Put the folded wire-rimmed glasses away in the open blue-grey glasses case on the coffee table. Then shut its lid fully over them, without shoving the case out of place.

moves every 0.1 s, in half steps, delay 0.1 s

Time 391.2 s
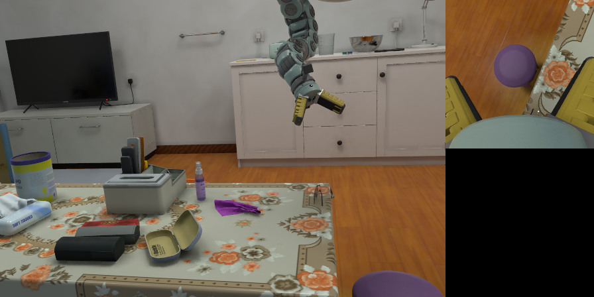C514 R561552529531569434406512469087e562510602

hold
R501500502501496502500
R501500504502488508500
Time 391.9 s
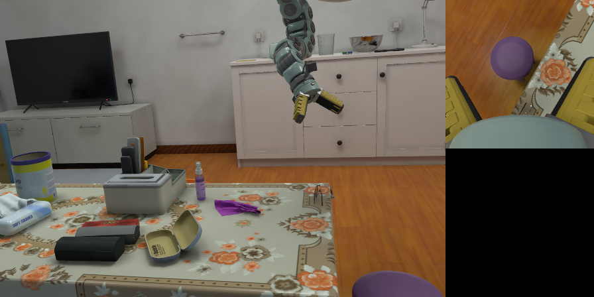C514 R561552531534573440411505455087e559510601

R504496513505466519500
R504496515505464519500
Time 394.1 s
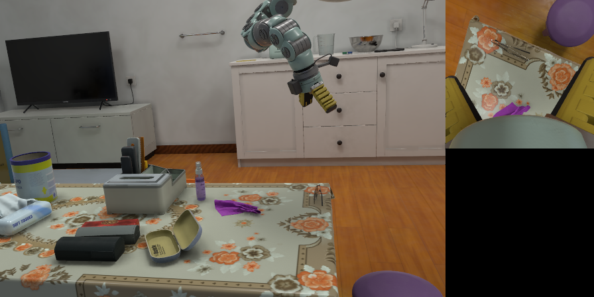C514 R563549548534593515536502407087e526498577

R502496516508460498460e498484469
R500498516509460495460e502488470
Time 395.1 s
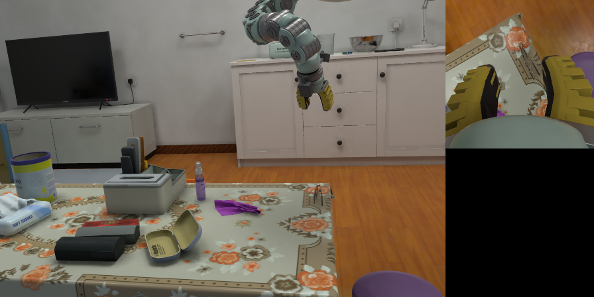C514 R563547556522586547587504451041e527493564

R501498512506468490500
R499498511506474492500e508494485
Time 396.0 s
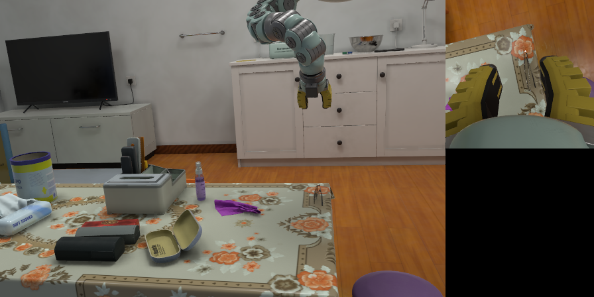C514 R563547559516582555596500472041e530492560

R500524500e500522500
R500534500e498534501
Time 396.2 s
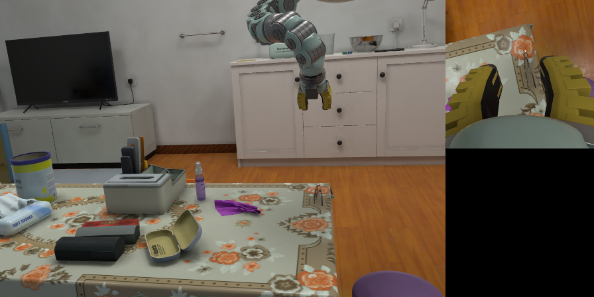C514 R563548559516582555596500472041e530493560

R500544500e500544500
R500554500e502550501
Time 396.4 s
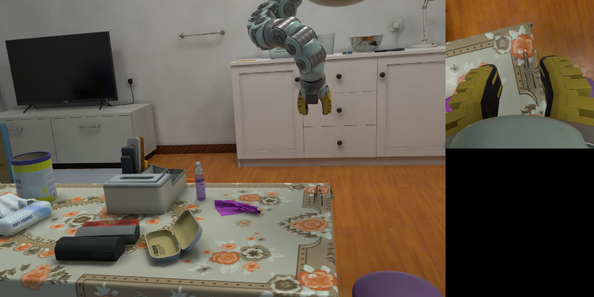C514 R563552559516582555596500472041e530496560

R500554500e502548501
R501548502e500544500
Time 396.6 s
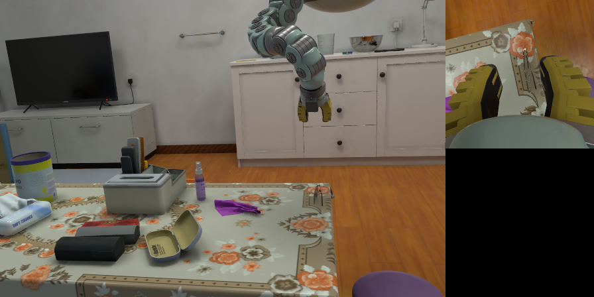C514 R563558559516582555596500472041e530502560

R500544500e498544501
R500542500e498546501
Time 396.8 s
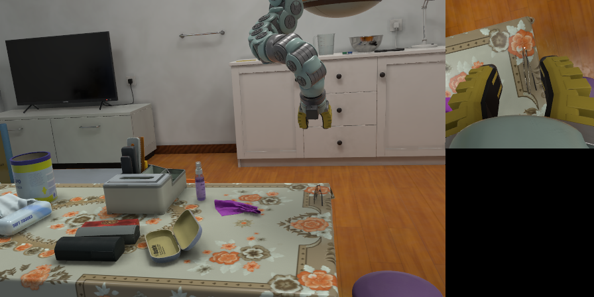C514 R563563559516582555596500472041e531506560

R500546500e500548500
R500550500e500548500
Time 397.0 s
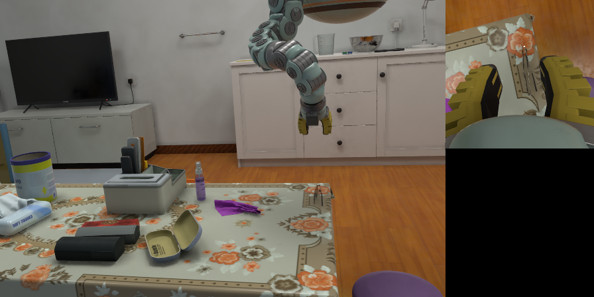C514 R563567559516582555596500472041e530511560

R500550500e500548500
R500546500e500548500
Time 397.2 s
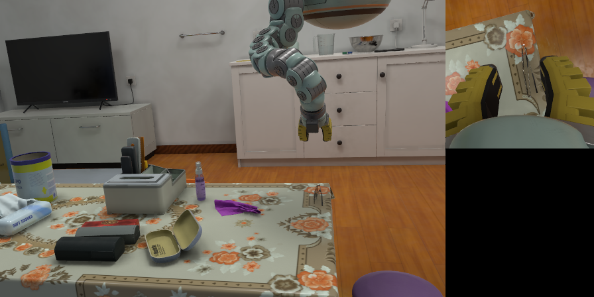C514 R563572559516582555596500472041e530516560

R500544500e500546500
R500544500e500544500
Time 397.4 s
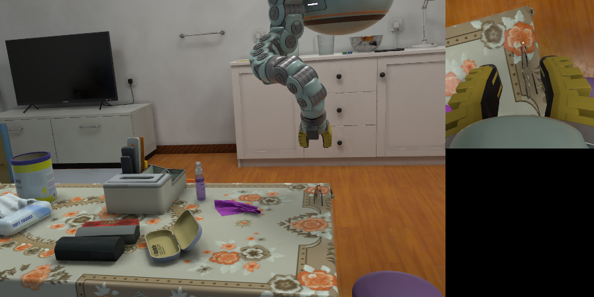C514 R563577559516582555596500472041e530521560

R500544500e500544500
R500542500e500544500
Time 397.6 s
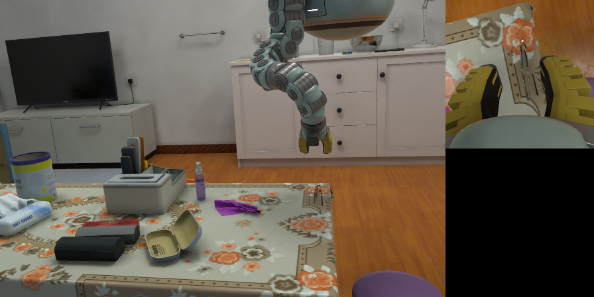C514 R563581559516582555596500472041e530525560

R500542500e500544500
R500544500e500544500
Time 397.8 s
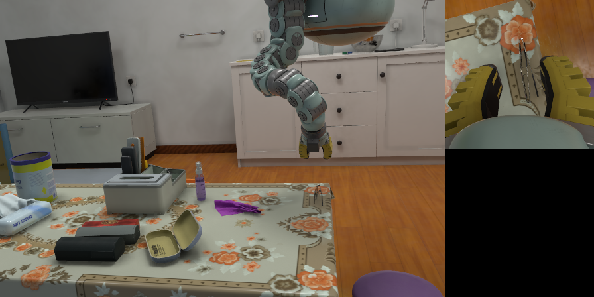C514 R563586559516582555596500472041e530530560

R500544500e500544500
R500542500e500542500
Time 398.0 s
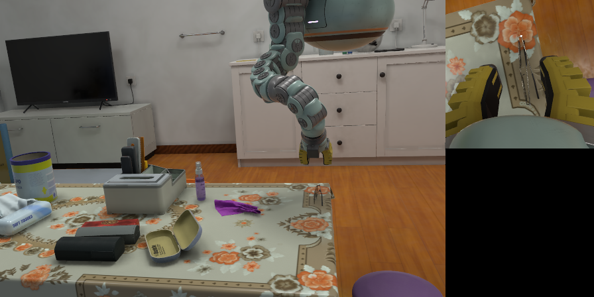C514 R563590559516582555596500472041e530534560

R500534500e498538499
R500524500e496530499
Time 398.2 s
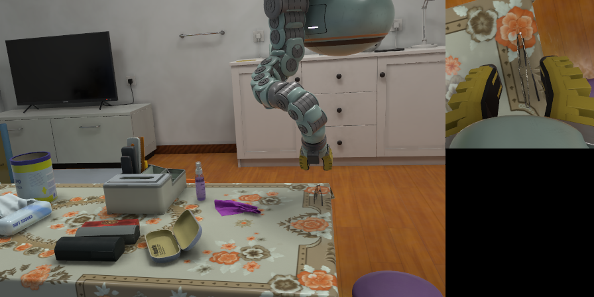C514 R563594559516582555596500472041e530538560

R500512500
hold
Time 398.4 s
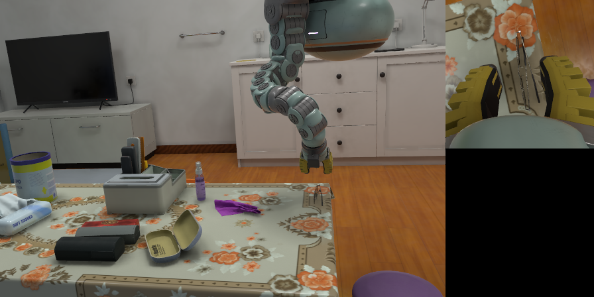C514 R563596559516582555596500472041e530542560

hold
hold
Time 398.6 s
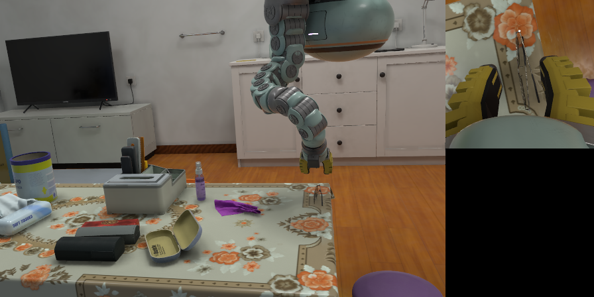C514 R563596559516582555596500472041e530542560

hold
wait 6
R500520508
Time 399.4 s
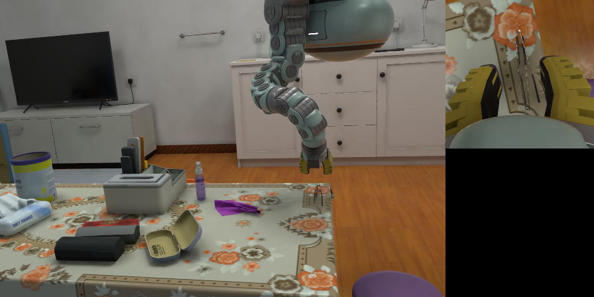C514 R563596559516582555596500472041e530542560

R500538516
R503554524
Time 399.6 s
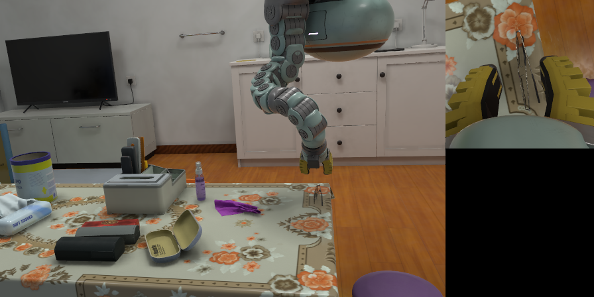C514 R563598559516582555596500471041e530543561

R505556526
R504560524
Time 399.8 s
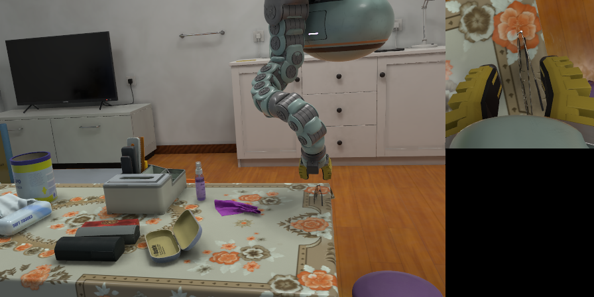C514 R563603562516582556596500472041e531546562

R504558524
R503550518
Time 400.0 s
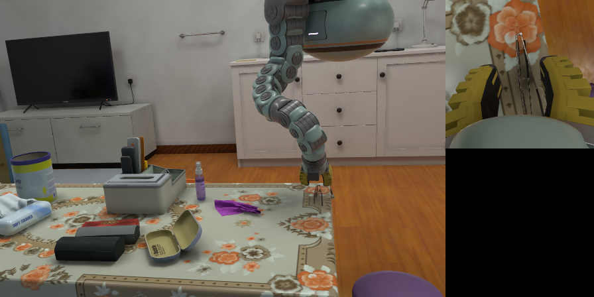C514 R564609564516582556596500472041e532549564

R504536513
R500520506
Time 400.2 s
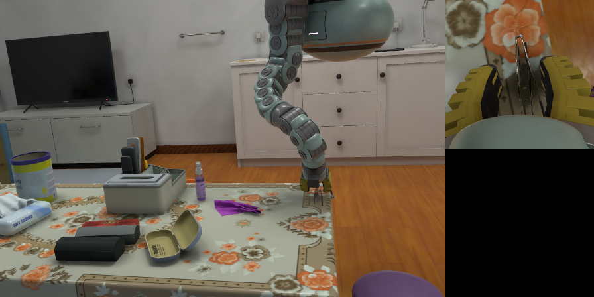C514 R565614566516581556596500472041e534552566

hold
hold
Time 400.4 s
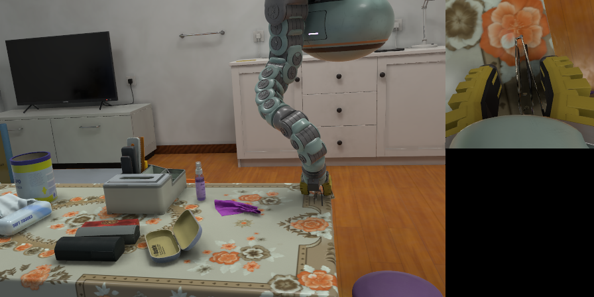C514 R565617567516582556596500472041e534554566

R502500499498500501470
hold
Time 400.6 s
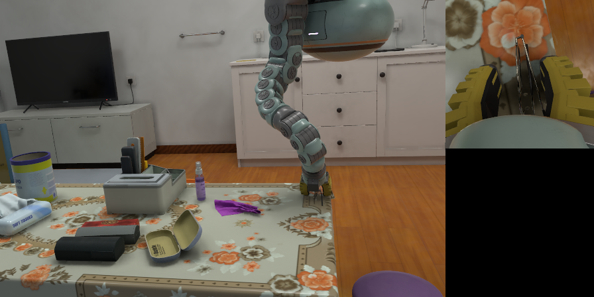C514 R565617567516582555596500472041e534554566

hold
hold
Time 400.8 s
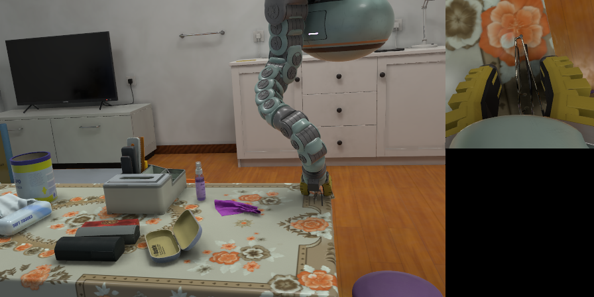C514 R565617567516582555596500472041e534554567

hold
hold
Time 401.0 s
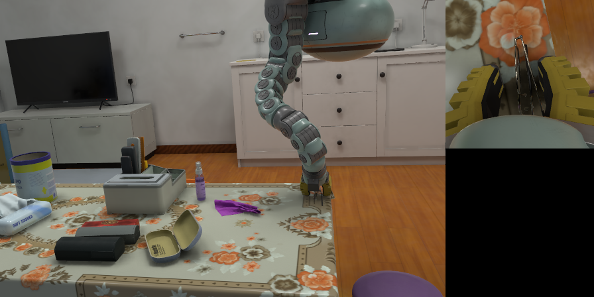C514 R565617567516582555596500472034e534554567

hold
hold
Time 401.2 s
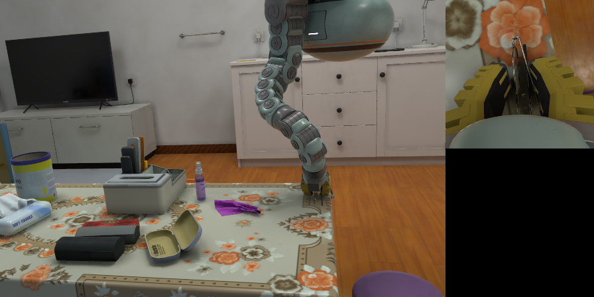C514 R565617567516582555596500472018e534554567

R500498500
R500488500
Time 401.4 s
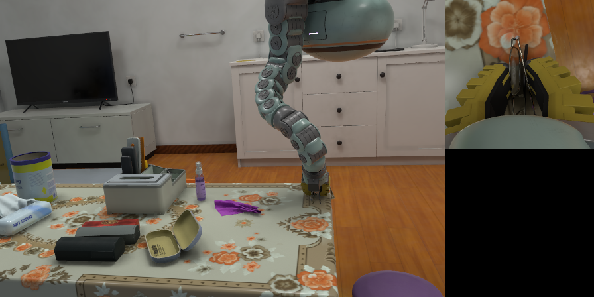C514 R565617567516582555596500472014e534554567

R500476500
R500464500e484478496
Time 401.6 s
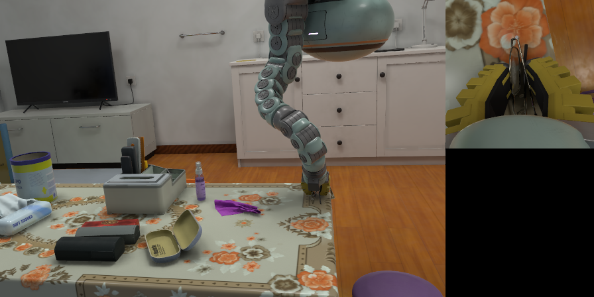C514 R565616567516582555596500472014e534553567

R502456499501500498500
R500452500
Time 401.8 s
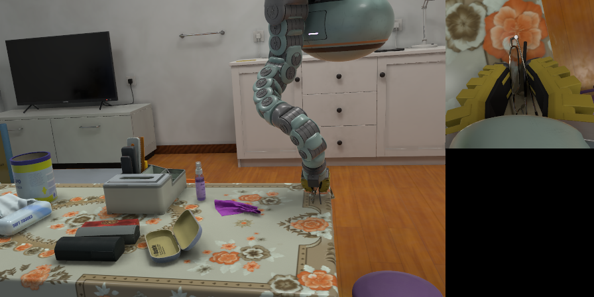C514 R565613567516582554596500471014e532551567

R500456500
R500472500
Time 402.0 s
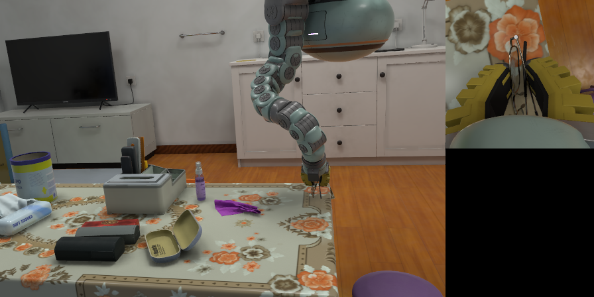C514 R565608567517582555596499471014e530549566

hold
hold
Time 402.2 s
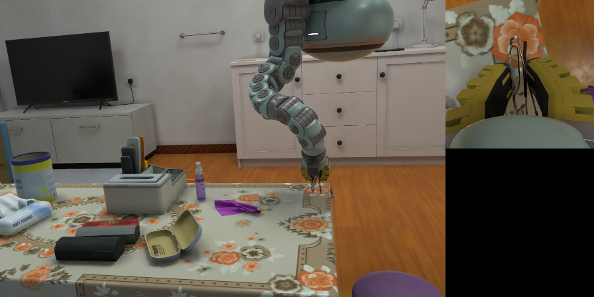C514 R565604567517582555596499472014e530547566

hold
R500480484499510502500
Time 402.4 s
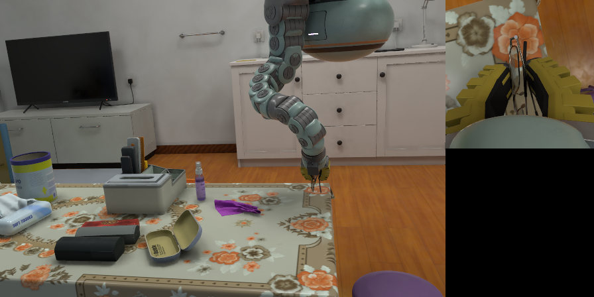C514 R565604567517582555596499471014e530547566

R497460466497520503500
R494440448495530504500
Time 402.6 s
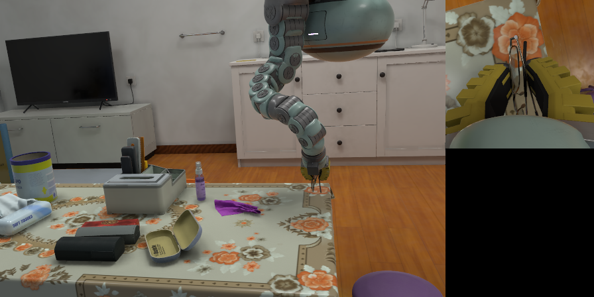C514 R565603566517582554595500470014e529546566

R492432442495536504500
R491430436493540504500
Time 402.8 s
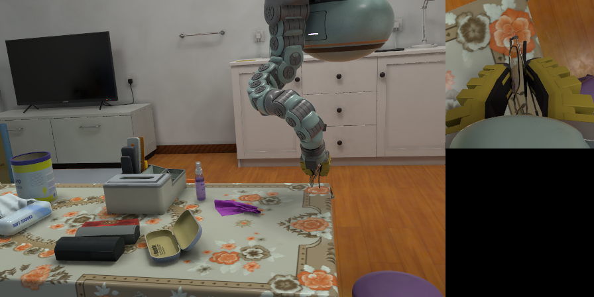C514 R564597561522583551592500461014e527543565

R488432435493542504500
R484440436495540504500e479474485
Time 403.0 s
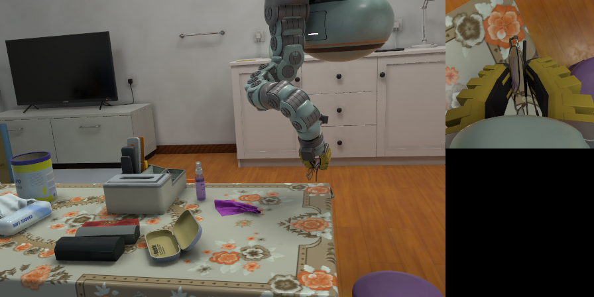C514 R563590555527585545586500448014e525539563

R481448437495540504500e482482486
R477458438493540504500e484488488
